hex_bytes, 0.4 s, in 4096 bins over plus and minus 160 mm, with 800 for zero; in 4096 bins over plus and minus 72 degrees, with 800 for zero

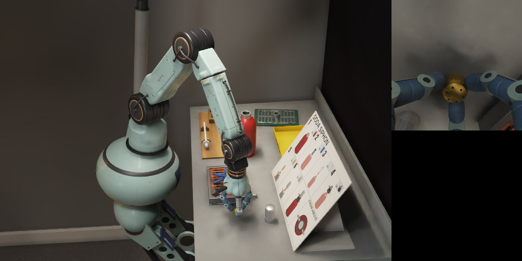R 87 1086 1257, 0 100 0, -6 0 100, 24, tips 0 -22 144, 16 9 144, -17 9 143. Base. Camera 1124, -3 52 85, 100 5 0

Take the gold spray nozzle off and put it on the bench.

8259D54F58047FC848BE48007C08128578378167B0836817800800800
